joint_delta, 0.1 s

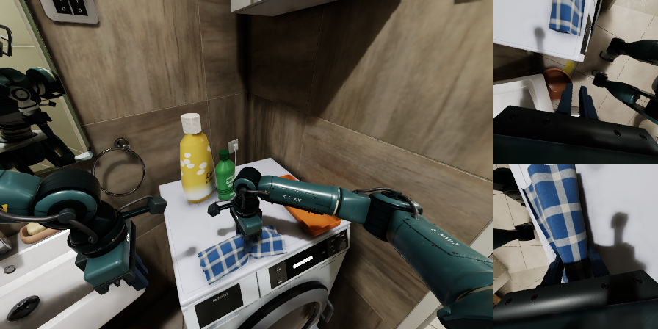R joints 66 33 -74 92 -107 90 -42, 481 -132 886, -1 7 -100, 99 13 0, 43. L joints 125 33 -127 121 -71 55 -9, 377 102 1000, 3 -14 -99, -99 -14 -1, 14. Torso joints 418. Base. Camera 116 -27 1371, 82 -26 -51, -30 -95 0

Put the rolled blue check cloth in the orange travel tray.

R529510517517528535505497 B500500500
